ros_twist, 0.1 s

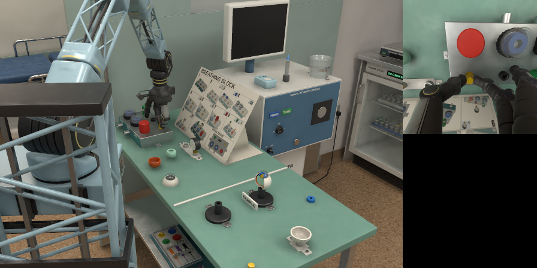R 772 -191 79, 6 2 -100, 91 41 6, 12, tips 0 -19 175, 30 95 176, 0 16 177, -30 97 176. Base. Camera -779 -287 790, 89 -4 -45, -5 -100 0

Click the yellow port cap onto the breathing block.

twist: {linear: {x: 0.000, y: 0.000, z: 0.000}, angular: {x: 0.00, y: 0.00, z: 0.00}}
gripper: {position: 0.000}
thumb: {thumb_x: 0.000, thumb_y: 0.000, thumb_z: 0.000}
index: {index_x: 0.000, index_y: 0.000, index_z: 0.000}
middle: {middle_x: 0.000, middle_y: 0.000, middle_z: 0.000}
ring: {ring_x: 0.000, ring_y: 0.000, ring_z: 0.000}
cmd_vel: {linear: {x: 0.000, y: 0.000}, angular: {z: 0.00}}
